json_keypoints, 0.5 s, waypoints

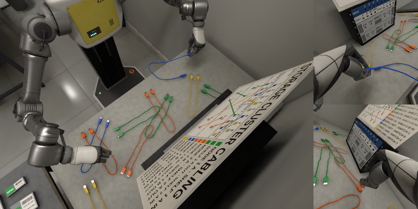R 620 -353 193, 14 22 -97, 66 71 25, 14, tips 15 29 134, 16 72 136, 7 47 80, -11 43 72. L 454 353 147, -9 -28 -96, -95 30 0, 0, tips 17 -41 134, 18 -65 137, 7 -49 68, -11 -47 60. Base. Camera 830 -220 941, -29 24 -93, 65 76 -1
{"right": {"points": [604.1, -378.8, 308.8, 609.2, -365.0, 188.4, 631.7, -340.7, 197.0], "thumb": [15.0, 28.9, 134.2], "index": [16.5, 71.7, 135.7], "middle": [6.9, 47.1, 80.0], "ring": [-11.0, 43.1, 71.6]}, "left": {"points": [464.8, 386.0, 262.3, 444.6, 355.9, 147.5, 463.6, 349.9, 147.5], "thumb": [16.9, -40.7, 134.1], "index": [17.9, -64.8, 136.6], "middle": [7.1, -48.7, 67.7], "ring": [-10.8, -47.1, 60.0]}, "base": [0.0, 0.0, 0.000]}

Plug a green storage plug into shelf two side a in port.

{"right": {"points": [604.0, -378.5, 308.9, 609.0, -364.9, 188.6, 631.6, -340.6, 197.2], "thumb": [15.2, 28.7, 134.4], "index": [16.1, 71.9, 135.4], "middle": [6.8, 47.0, 79.8], "ring": [-11.0, 43.1, 71.7]}, "left": {"points": [413.7, 440.1, 178.1, 401.8, 405.0, 63.6, 421.8, 405.2, 63.2], "thumb": [21.9, -68.3, 122.6], "index": [22.3, -35.2, 123.6], "middle": [7.0, -48.5, 68.3]}, "base": [0.0, 0.1, 0.000]}
